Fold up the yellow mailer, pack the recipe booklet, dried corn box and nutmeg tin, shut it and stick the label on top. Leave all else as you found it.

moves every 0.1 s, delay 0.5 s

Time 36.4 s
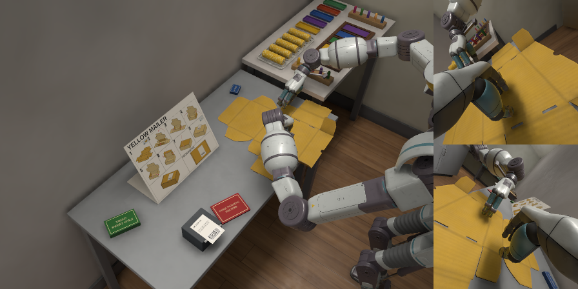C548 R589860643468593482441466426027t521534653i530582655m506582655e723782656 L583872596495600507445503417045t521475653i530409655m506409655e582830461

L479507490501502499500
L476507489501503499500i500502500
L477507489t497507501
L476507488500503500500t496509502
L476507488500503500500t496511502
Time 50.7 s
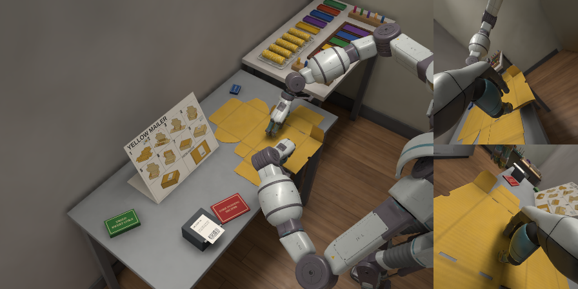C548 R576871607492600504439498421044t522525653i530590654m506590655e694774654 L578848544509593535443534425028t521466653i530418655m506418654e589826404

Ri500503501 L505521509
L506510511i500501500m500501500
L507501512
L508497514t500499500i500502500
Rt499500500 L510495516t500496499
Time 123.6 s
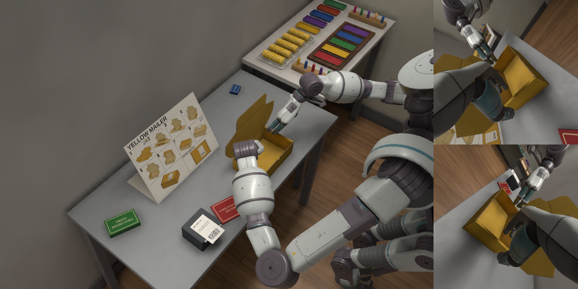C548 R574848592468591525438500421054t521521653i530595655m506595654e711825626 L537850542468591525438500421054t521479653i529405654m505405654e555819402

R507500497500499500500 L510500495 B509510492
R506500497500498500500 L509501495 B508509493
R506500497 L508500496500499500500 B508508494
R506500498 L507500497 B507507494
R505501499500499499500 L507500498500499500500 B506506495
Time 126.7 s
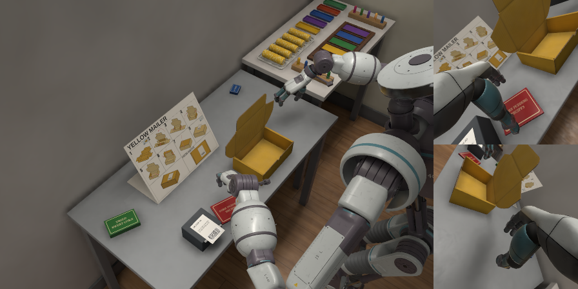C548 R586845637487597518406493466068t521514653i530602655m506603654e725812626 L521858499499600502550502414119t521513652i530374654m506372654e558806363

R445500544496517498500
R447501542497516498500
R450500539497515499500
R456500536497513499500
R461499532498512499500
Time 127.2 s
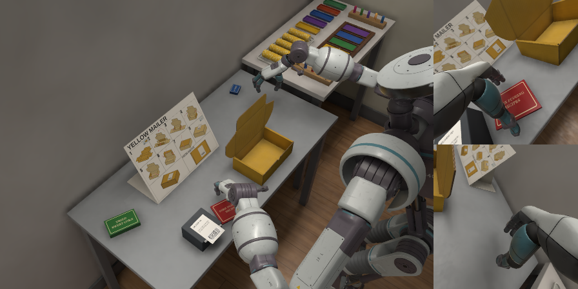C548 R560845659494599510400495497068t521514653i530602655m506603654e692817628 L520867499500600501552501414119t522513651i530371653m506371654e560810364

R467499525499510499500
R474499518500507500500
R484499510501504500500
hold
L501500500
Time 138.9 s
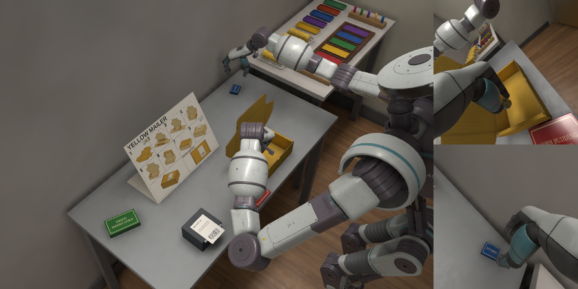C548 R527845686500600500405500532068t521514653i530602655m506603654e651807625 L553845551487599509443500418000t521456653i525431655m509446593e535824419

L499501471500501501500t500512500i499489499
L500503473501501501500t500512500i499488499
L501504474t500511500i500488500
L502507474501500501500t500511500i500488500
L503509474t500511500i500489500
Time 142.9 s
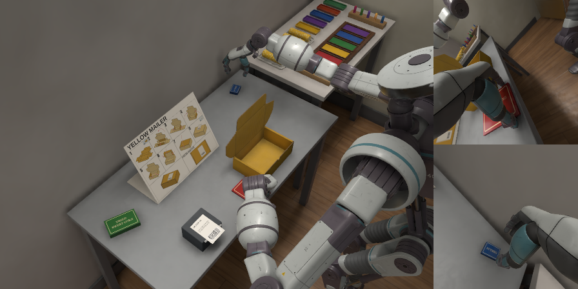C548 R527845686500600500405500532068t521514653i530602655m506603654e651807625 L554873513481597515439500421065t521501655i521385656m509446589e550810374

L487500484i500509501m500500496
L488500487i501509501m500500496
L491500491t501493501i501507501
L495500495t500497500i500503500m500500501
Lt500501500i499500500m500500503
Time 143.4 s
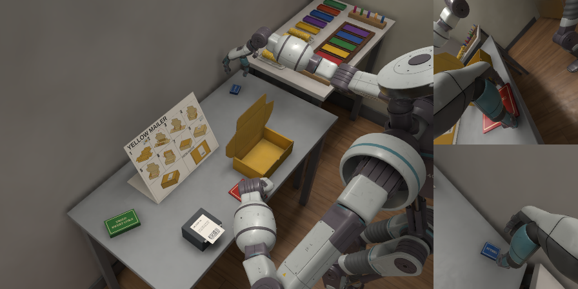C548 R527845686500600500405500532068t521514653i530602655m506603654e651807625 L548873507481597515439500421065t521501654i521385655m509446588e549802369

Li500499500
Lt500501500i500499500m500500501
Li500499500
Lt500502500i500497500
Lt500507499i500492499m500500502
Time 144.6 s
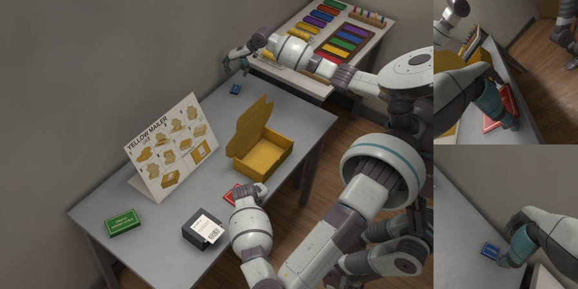C548 R527845686500600500405500532068t521514653i530602655m506603654e651807625 L544873502481597515439500421079t521510653i521375654m509446589e549797366

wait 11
L499499500
L495497503498500498500
L490494508496500495500
L483490513493500491500
L479488517492500489500
L479487517492500489500
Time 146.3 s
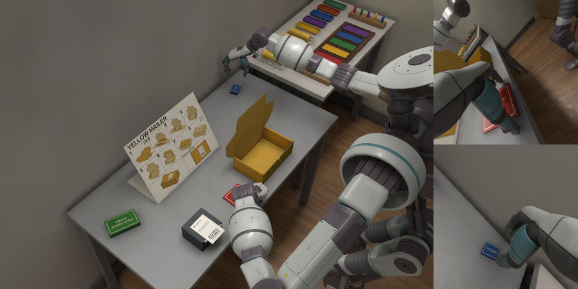C548 R527845686500600500405500532068t521514653i530602655m506603654e651807625 L544873502481597515439500421084t521513652i521371653m509446593e549797366

L483489514493500491500
L490493508495500495500
L496497503498500498500
hold
hold
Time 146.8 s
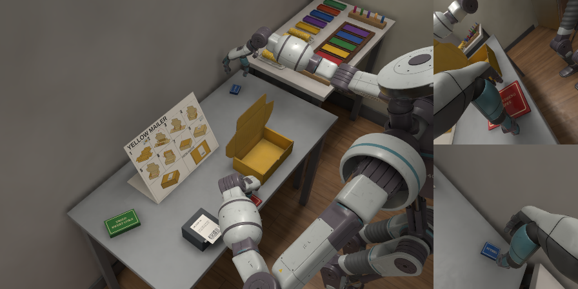C548 R527845686500600500405500532068t521514653i530602655m506603654e651807625 L537869507494600506439501421084t521513652i521371653m509446593e545803374

hold
hold
hold
hold
hold
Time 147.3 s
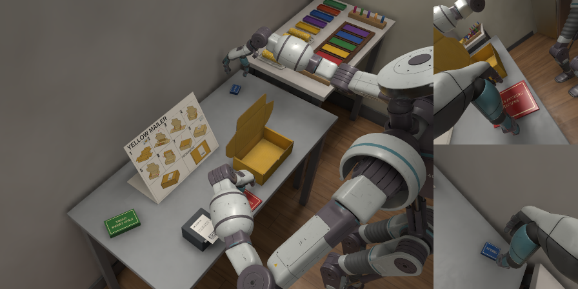C548 R527845686500600500405500532068t521514653i530602655m506603654e651807625 L534867509501600501439501421084t521513652i521371653m509446593e541808383

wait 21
L499505501500503500500
L498510501500505500500t500496502i500505502
L498515501t500499501i500502501
L499515501t500496501i500504501
L501514500t500501500i500499500
L500511500
hold
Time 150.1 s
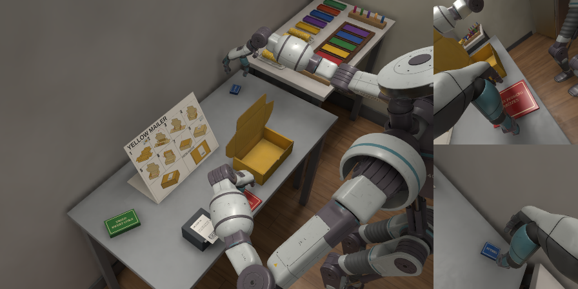C548 R527845686500600500405500532068t521514653i530602655m506603654e651807625 L534869510500600501436501423083t521512652i521371653m509446593e541809384

L500502500t501501500
Li501499500
hold
hold
L499500499t500498501i500502501
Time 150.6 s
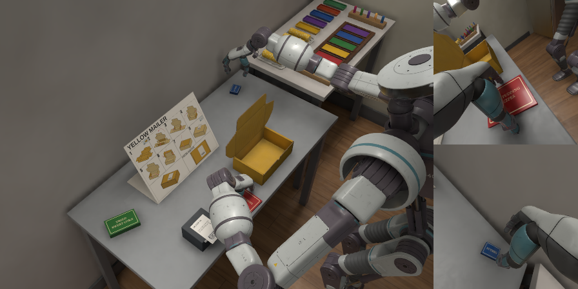C548 R527845686500600500405500532068t521514653i530602655m506603654e651807625 L534874510501600501435501424082t521512652i521373653m509446593e542811385

L499499499t500494502i500506502m500500498
Lt500490503i500510503m500501496
L500499500t500485503i500514503
Lm500500496
Lm500500496
Lt501493501i500505501m500500496
Lm500500496
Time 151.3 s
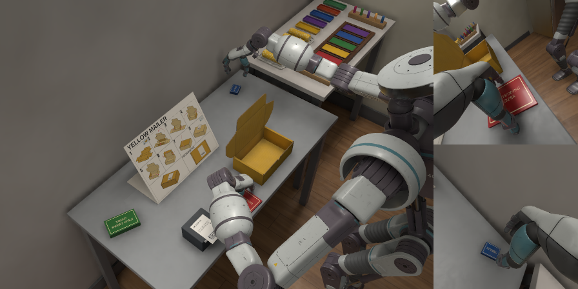C548 R527845686500600500405500532068t521514653i530602655m506603654e651807625 L533874510500600500435500424081t521511653i522373654m509446592e542811385

Lm500500496
Lm500500496
Lm500500496
Li500506501m500499497
hold
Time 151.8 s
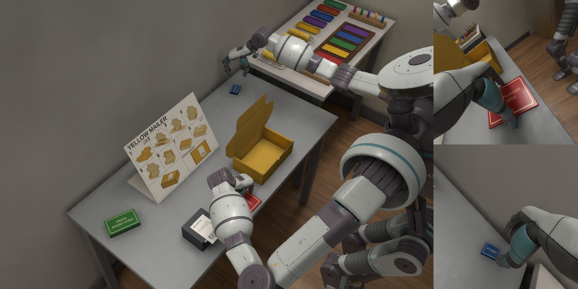C548 R527845686500600500405500532068t521514653i530602655m506603654e651807625 L534874510500600501435501424065t521500655i522383656m509446585e542811385

L500499500m500498499
L500493500
L499485500
L499474500t500493500
L500466500
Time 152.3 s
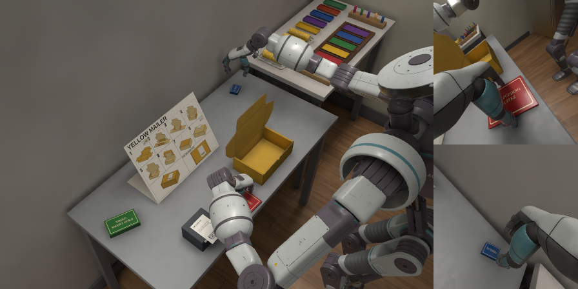C548 R527845686500600500405500532068t521514653i530602655m506603654e651807625 L534874510500600500435501424066t521501655i521384656m509445579e542811385

L501464501
L500468500t499493501i500507501
L500480500i501507501
L500492500
hold
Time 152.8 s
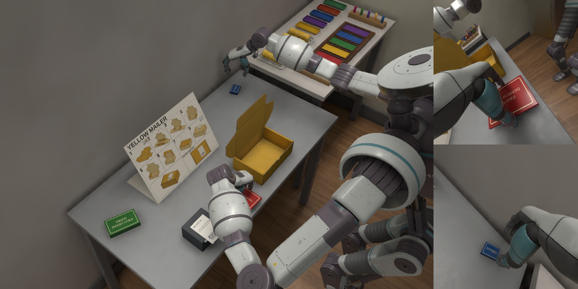C548 R527845686500600500405500532068t521514653i530602655m506603654e651807625 L533866510500600501435501424066t521500655i521384656m509444579e541809384

hold
L505494508501500501500
L509488517
L513482525501500502500
L514480529502499503500
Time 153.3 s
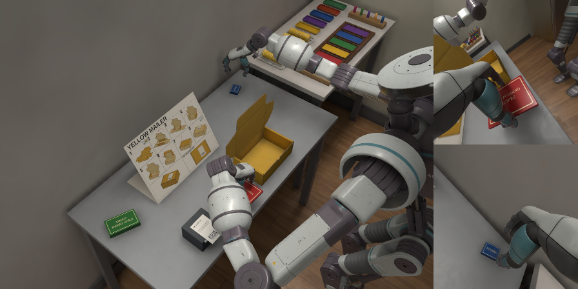C548 R527845686500600500405500532068t521514653i530602655m506603654e651807625 L533855510500600501435501424066t520500654i522384656m509444579e539805384

L516479532503499503500
L517481533503499503500
L518487534502499503500
L518492535503499503500t501492501i500507501
L518497536503499503500
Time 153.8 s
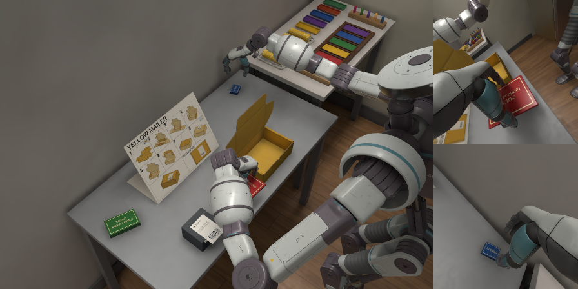C548 R527845686500600500405500532068t521514653i530602655m506603654e651807625 L538849519498600502436500424066t520500654i522384656m509444579e536808390

L519500536503498503500
L520503537503498503500
L520504538503499503500
L520506539503499503500
L518508539503499504500
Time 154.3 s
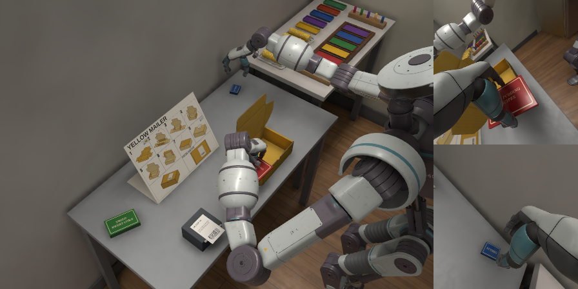C548 R527845686500600500405500532068t521514653i530602655m506603654e651807625 L546843536492599507437500422066t521500655i522384656m509444579e533816406

L516517536503500504500
L513526531
L508536519500500499500
L501542508497500495500
L498542501495500493500
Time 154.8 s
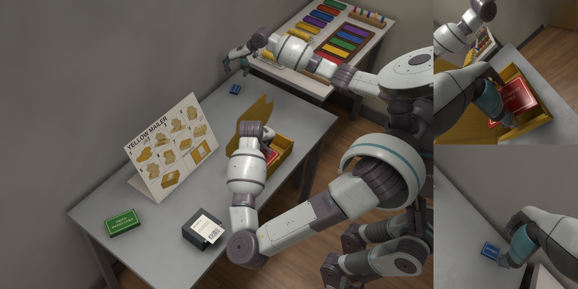C548 R527845686500600500405500532068t521514653i530602655m506603654e651807625 L556846556486599510439500421066t521500655i522384656m509444579e534825426

L497536500495500493500
L498528501496500495500
L499521501497500496500t501494501i500505501
L500512501t500498500i500502500
Lt500501500i500499500
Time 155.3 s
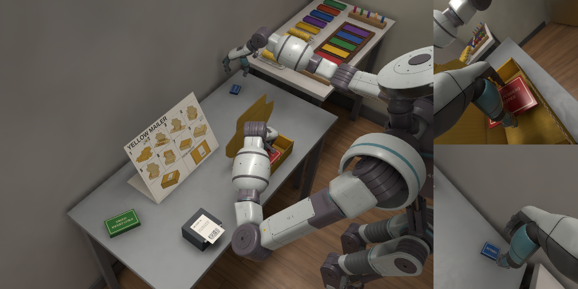C548 R527845686500600500405500532068t521514653i530602655m506603654e651807625 L559863565490599507439500421066t521500655i522384656m509444579e539832433

L500500499500500500500
Lt500501500i500499500
Lt500501500
Lt500503500i500498500
L500497500t500504499i501496499
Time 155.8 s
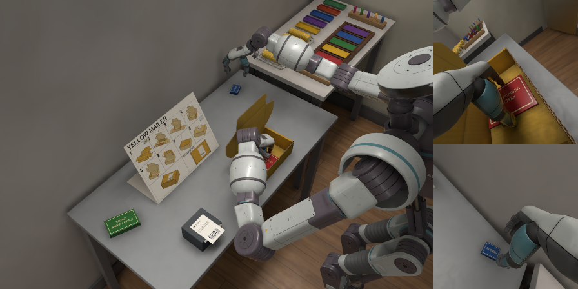C548 R527845686500600500405500532068t521514653i530602655m506603654e651807625 L559873566496600503439500421066t521500654i522383656m509444579e541834435

L501491499501500502500t500503500
L502478498502500503500t500503499i500497499m500501503
L504466496504500505500t500504499i499494498m500501507
L505460494504500505500t500504499i499492498m500500507
L506462493504500505500t500504499i499492498m500500508
L504467493503500503500t501503499i500493498m500500507
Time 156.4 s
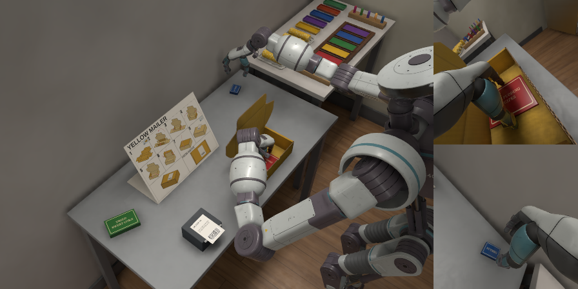C548 R527845686500600500405500532068t521514653i530602655m506603654e651807625 L559872565496600503439500421071t521504654i522381656m509444579e541834434

L503474495502500502500i500496499m500501506
L502485497
L501495499500500501500t500501500
Lm500500501
hold
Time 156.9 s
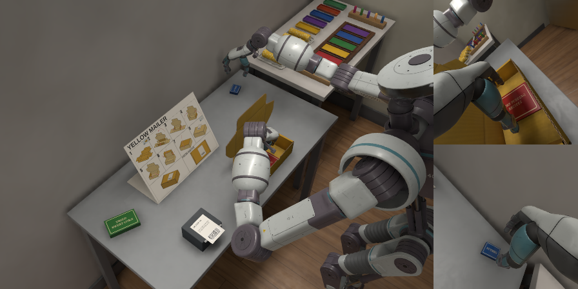C548 R527845686500600500405500532068t521514653i530602655m506603654e651807625 L560857563489599509439500421078t521510653i522377655m509445586e538830432

hold
Li501498500m500500505
Lt500501500i504498500m499496525
Lt500502500i506497500m497471551
Li507498500m497442554
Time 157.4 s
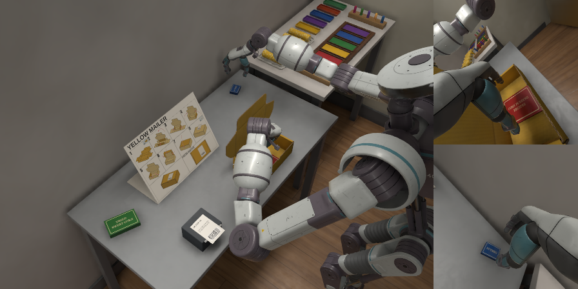C548 R527845686500600500405500532068t521514653i530602655m506603654e651807625 L561849562486598511439500421082t521512652i522374654m509446592e536828431

Lm498430536
Lm500450512
Lm500474501
Li500498499
Lt500496501i500501500m500500499
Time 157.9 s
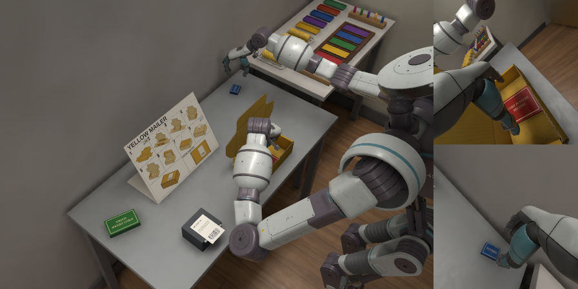C548 R527845686500600500405500532068t521514653i530602655m506603654e651807625 L561849562486598511439500421090t521513652i526371654m506434632e536828431

L494497491500498499500t500492501i500503500m500506499
L485494479500495499500t500492501i500505500m500510500
L476492466500492499500t500494500i500505499m500506500
L471491459500491499500t500495500m500506500
L468491456500490498500t500498500i500492498m500501500
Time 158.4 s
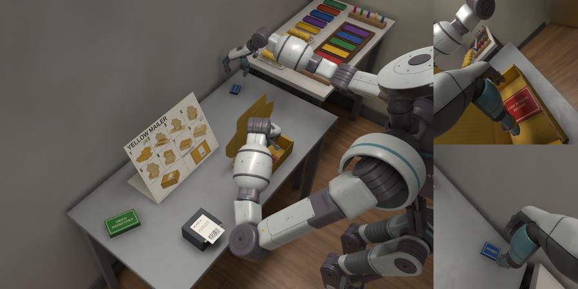C548 R527845686500600500405500532068t521514653i530602655m506603654e651807625 L561849562486598511439500421119t521513652i530374655m505370655e536828431

L466494456500489498500i500493498m500501500
L465497457499489498500t500499500i500500499m500502500
L461499459499489498500i500504499
L456500461499489498500i500504500
L452502462500489499500i500502500
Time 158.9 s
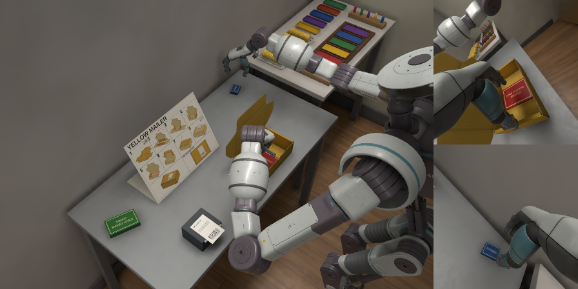C548 R527845686500600500405500532068t521514653i530602655m506603654e651807625 L549845545487599509450501413101t522502653i530381655m505381654e536821411

L450502464500489499500i500502500
L448502465499488498500
L446502467499488498500
L446502469500488499500
L445502470500488499500
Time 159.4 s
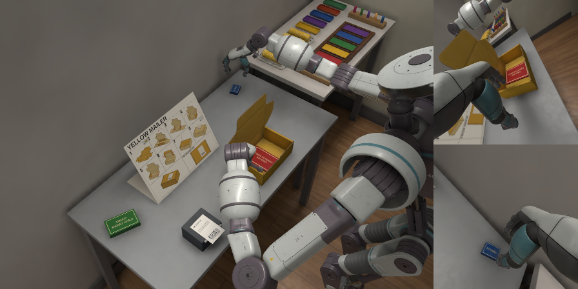C548 R527845686500600500405500532068t521514653i530602655m506603654e651807625 L529845524489599506468503405099t522501653i530381654m506382654e538808387

L444502471499488499500
L439503473499487498500e498488495
L433504474499486498500
L427504475500485499500
L425505476500485499500
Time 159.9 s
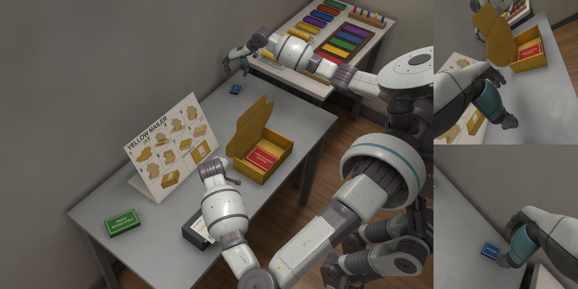C548 R527845686500600500405500532068t521514653i530602655m506603654e651807625 L505846509491600504486503401098t522501653i530383654m506382654e540798376

L424505478499485499500
L424505480499485498500
L426506482499485499500
L429507483499486499500
L436508486499487500500
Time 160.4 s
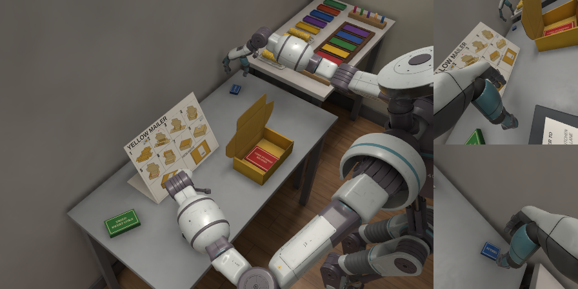C548 R527845686500600500405500532068t521514653i530602655m506603654e651807625 L468848493495600502513503401098t522501653i530383654m506382654e538795376

L442508488499489500500
L451509491499491500500
L459509494499492500500
L472512496499494501500
L484513498
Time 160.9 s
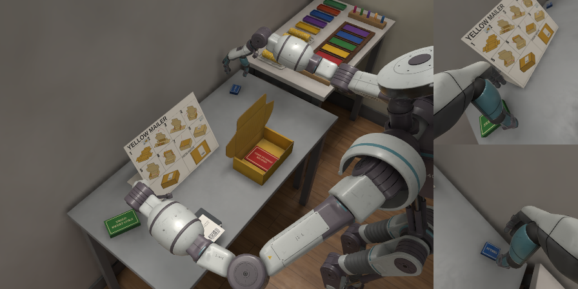C548 R527845686500600500405500532068t521514653i530602655m506603654e651807625 L431851483500600501537501407098t522501653i530383654m506382654e530800393

L493517500499499501500
L498521502
L500518501
L500509500
hold
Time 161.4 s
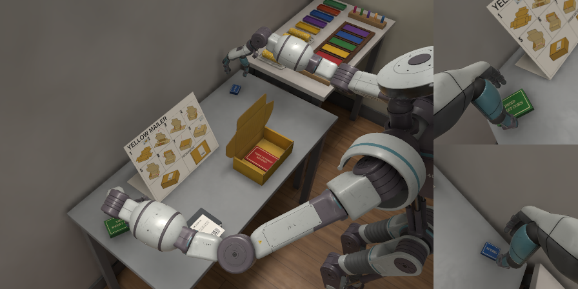C548 R527845686500600500405500532068t521514653i530602655m506603654e651807625 L413856479501600501548500412098t522501653i530383654m506382654e524800407

hold
hold
hold
L500508500
L500516499t500499500i500501500
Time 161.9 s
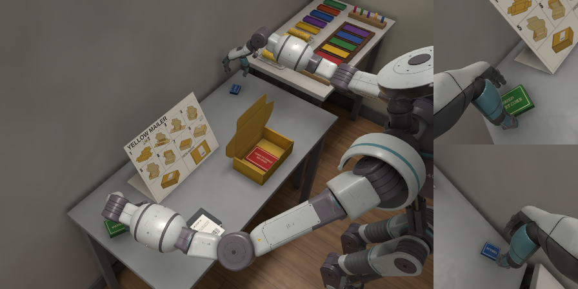C548 R527845686500600500405500532068t521514653i530602655m506603654e651807625 L412863479500600500548500412098t522501653i530383654m506382654e524803411

L500521499m500502500e501504504
L499520500t500498500i500503500
L499514500t500495500i500506500m500506500
L500508500t500495500i500506500
Lt500495500i500506500m500505500
Lt500495500i500506500m500505500
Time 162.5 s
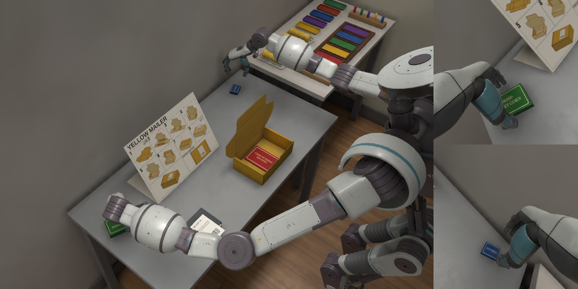C548 R527845686500600500405500532068t521514653i530602655m506603654e651807625 L412867479500600500548500412098t522501653i530383654m506382654e525804412

Lt500495500i500506500m500505500
Lt500495500i500506500m500505500
Lt500495500i500506500m500505500
Lt500496500i500501500m500505500
Lt499500500m500505500
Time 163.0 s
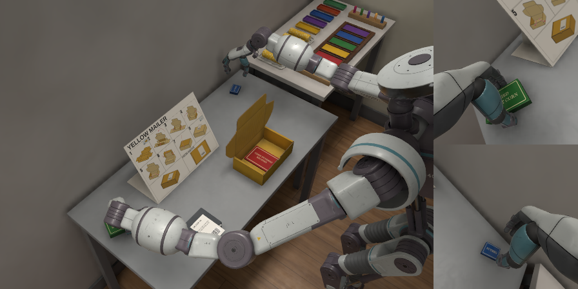C548 R527845686500600500405500532068t521514653i530602655m506603654e651807625 L412872479500600500548500412085t522495653i529390654m506389654e525805413

Lt500501500m500505500
Lt500497500i500503500m500501500
Lt500491500i500506500
Lt501486500i500509500m500501500
L500499500m500503500
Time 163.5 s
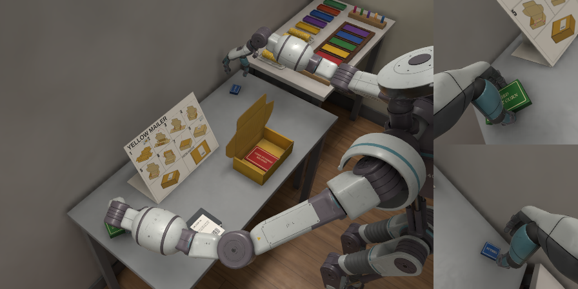C548 R527845686500600500405500532068t521514653i530602655m506603654e651807625 L412872479500600500548500412073t522490653i529396654m506397654e525805413

L500494500t501487500i500508500m500504500
L500486500t500488499m500505499
L500475500i500509499
L500466500
L500462500
L500465501500501500500
